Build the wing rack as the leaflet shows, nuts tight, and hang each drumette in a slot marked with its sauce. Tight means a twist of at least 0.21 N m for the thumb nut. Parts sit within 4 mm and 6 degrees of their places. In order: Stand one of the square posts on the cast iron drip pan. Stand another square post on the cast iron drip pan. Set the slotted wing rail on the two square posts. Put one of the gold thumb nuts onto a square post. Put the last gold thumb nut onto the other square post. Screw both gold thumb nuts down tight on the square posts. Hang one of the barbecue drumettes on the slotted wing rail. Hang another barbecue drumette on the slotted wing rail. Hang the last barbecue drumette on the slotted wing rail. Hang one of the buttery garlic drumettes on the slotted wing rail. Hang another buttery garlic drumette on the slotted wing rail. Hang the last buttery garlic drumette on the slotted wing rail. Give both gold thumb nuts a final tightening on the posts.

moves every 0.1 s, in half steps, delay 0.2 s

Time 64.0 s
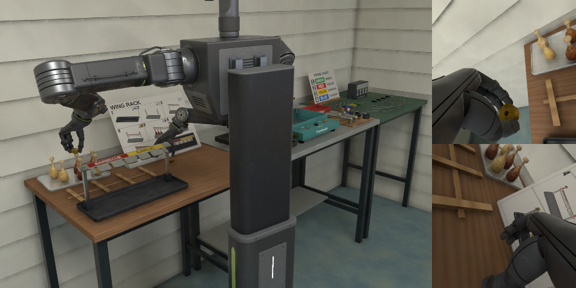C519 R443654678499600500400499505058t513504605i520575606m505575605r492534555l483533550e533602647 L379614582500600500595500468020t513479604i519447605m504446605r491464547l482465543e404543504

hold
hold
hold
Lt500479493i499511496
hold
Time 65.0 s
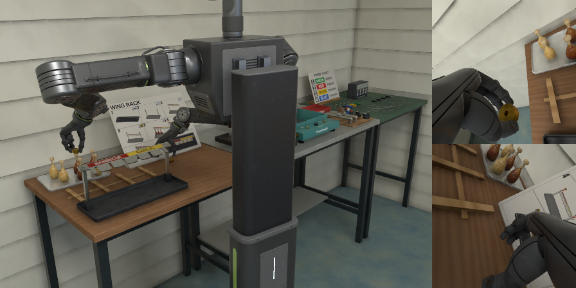C519 R443655680500600500400500507058t513504605i520575606m505575605r492534555l483533550e532602647 L378615584500600500595500468019t511479604i520447605m504446605r491464547l482465543e403543505

R525478550500538500500 Lt503480494i498511496m501511495
R519506539500530500500
R511534521500518500500
R506534506
R504518500502502500500 Lt503479493m499510496
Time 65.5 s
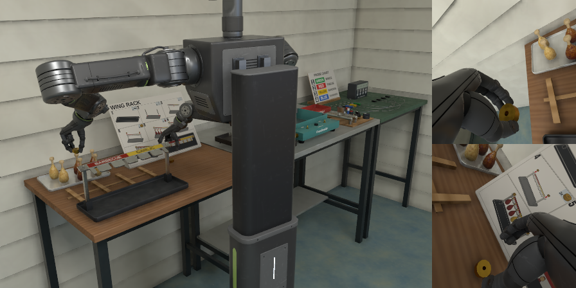C519 R446653689500600499404500529058t513504605i520575606m505575605r492534555l483533550e534602648 L379614583500600500595500468020t512479604i520447605m506447605r491464547l482465543e403543505

hold
hold
hold
R500514500t500502500i500498500m500497500
R500528500t500504500i500496500m500495500
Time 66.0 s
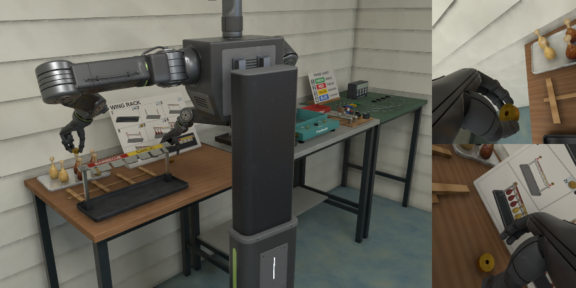C519 R447656689500600500405500530058t513504605i520575606m505575605r492534555l483533550e534603647 L379614583500600500595500468020t512479604i520447605m505446605r491464547l482465543e403543505

R500538500m500495500
R502536500t500504500i500496500m500495500
R504532500t500504500i500496500m500495500
R504524498i500496500m500495500
R504514498t500504500i500495500m500495500
